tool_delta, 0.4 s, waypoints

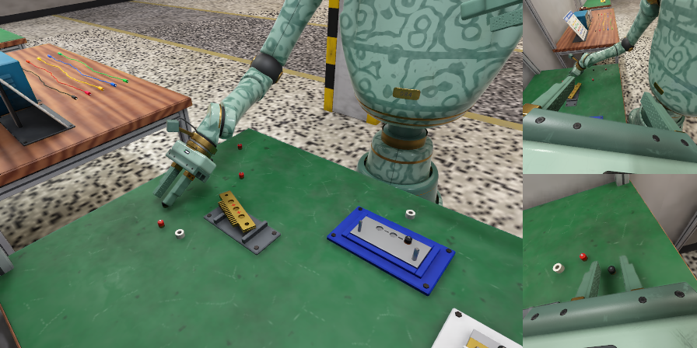R -242 460 586, -61 55 -57, -69 0 73, 33. L 309 115 516, -68 40 62, 73 30 61, 110. Camera 489, -4 58 82, 100 6 0

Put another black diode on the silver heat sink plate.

R495500504500500500500 L500500500
